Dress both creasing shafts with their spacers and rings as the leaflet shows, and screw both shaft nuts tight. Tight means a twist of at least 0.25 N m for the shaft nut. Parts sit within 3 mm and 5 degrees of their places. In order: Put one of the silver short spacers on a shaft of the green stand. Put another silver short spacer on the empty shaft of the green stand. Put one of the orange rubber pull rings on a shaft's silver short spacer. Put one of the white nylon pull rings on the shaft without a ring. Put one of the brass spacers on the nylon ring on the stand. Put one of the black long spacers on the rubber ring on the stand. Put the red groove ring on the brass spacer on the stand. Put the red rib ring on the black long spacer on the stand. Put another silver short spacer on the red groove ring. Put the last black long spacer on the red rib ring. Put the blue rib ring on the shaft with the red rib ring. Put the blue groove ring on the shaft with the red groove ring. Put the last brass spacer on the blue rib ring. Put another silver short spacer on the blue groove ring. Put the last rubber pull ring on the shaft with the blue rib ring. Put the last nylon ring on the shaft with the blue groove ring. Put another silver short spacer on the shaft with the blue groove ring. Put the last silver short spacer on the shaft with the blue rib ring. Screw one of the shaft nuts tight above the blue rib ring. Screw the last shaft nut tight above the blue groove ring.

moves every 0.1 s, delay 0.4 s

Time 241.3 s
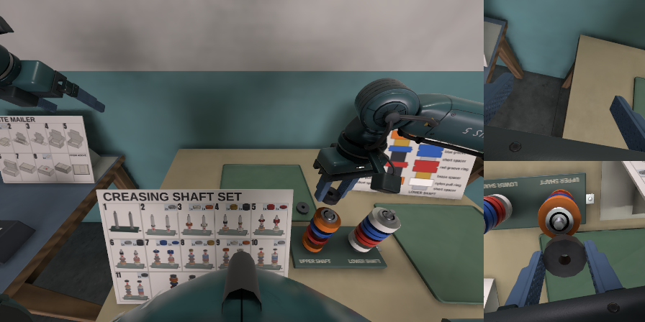C541 R549579308499600500402500482044e619534280 L395543348499579562600500501110e367528250 E500541

R502504488
R501504493499500499500
R501504498
R500504500
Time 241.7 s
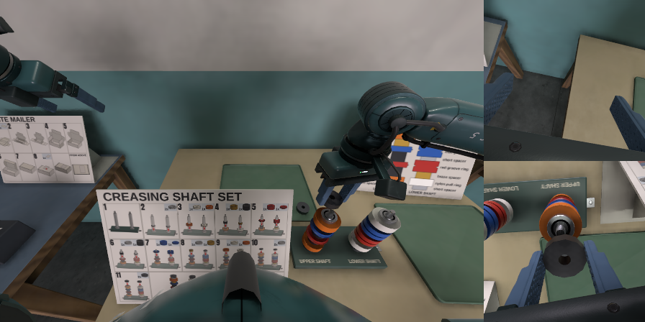C541 R550580304500600501402500482044e621535278 L395543348499579562600500501110e367528250 E500541

R500504500
R500505500
R500505500
R500505500
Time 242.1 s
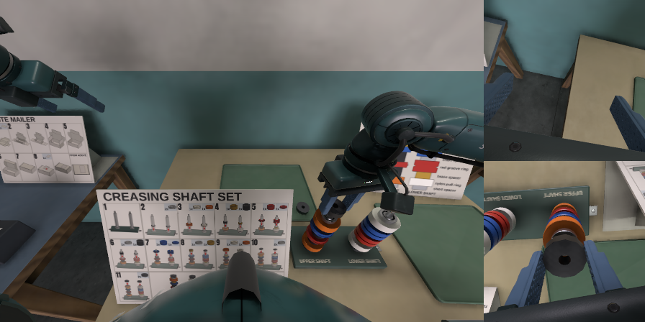C541 R550582301500600500402500482044e621535277 L395543348499579561600500501110e367528250 E500541

R500505500
R500503500
hold
hold
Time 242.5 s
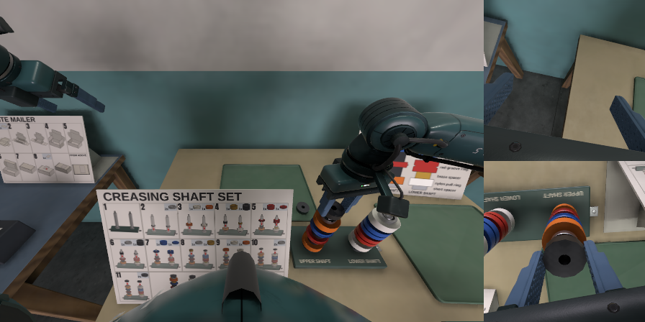C541 R550584301500600500402500482044e621536277 L395543348499579562600500501110e367528250 E500541

R500502501500522500500e501497499
R500502501500545500500
R500502501500554500500
R500502501500555500500
